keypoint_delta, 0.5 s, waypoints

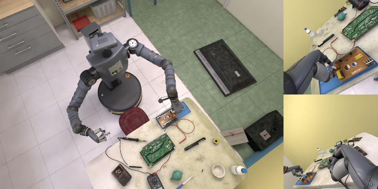R -273 1194 197, 93 22 29, 34 -24 -91, 0, tips 21 44 80, 18 48 125, 6 44 75, -10 40 66, -22 39 60. L 208 1295 378, 0 100 0, -51 0 86, 8, tips 15 -30 124, 16 -61 125, 7 -45 63, -10 -42 56, -22 -42 51. Base. Camera 2137, -3 93 38, 100 4 0

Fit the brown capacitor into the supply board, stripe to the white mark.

R599480552477528527481537527t500500500i500500500m500500500r500500500l500501500 L464537483504499493495499508t502486496i502513495m500500500r500500500l501501500 B500500500
